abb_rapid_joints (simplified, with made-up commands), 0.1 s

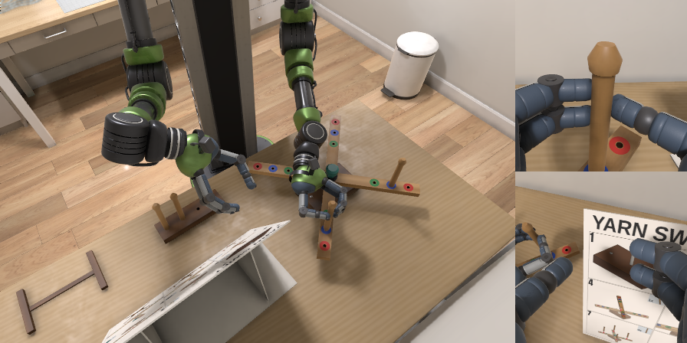R joints 10 21 98 68 -105 49, 662 -139 302, 64 51 -57, 62 -79 0, 47, tips 0 -33 146, 12 31 146, -12 32 147. L joints -16 6 74 105 -18 -16, 703 67 152, 99 12 -9, 12 -99 -4, 8, tips 0 13 128, 12 -12 130, -12 -12 130. Torso joints 677. Base. Camera 1039 -211 874, -58 17 -80, 33 94 -4
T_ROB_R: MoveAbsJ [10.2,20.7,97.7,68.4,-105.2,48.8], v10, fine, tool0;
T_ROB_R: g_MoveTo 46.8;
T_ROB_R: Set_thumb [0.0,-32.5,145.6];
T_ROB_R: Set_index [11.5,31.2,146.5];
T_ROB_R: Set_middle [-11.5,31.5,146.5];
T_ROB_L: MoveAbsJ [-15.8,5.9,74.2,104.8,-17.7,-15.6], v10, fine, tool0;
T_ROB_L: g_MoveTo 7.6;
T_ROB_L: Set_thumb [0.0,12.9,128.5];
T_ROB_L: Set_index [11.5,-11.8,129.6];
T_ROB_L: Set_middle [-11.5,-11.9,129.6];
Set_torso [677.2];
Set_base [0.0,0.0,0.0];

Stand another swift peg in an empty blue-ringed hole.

T_ROB_R: MoveAbsJ [10.2,20.8,97.6,68.4,-105.2,48.8], v10, fine, tool0;
T_ROB_R: g_MoveTo 47.0;
T_ROB_R: Set_thumb [0.0,-32.5,145.7];
T_ROB_R: Set_index [11.5,30.9,146.4];
T_ROB_R: Set_middle [-11.5,31.6,146.4];
T_ROB_L: MoveAbsJ [-15.8,6.3,72.5,108.7,-18.0,-19.6], v200, fine, tool0;
T_ROB_L: g_MoveTo 0.0;
T_ROB_L: Set_thumb [0.0,5.4,124.9];
T_ROB_L: Set_index [11.5,-5.2,126.2];
T_ROB_L: Set_middle [-11.5,-5.1,126.0];
Set_base [0.0,-0.1,0.0];
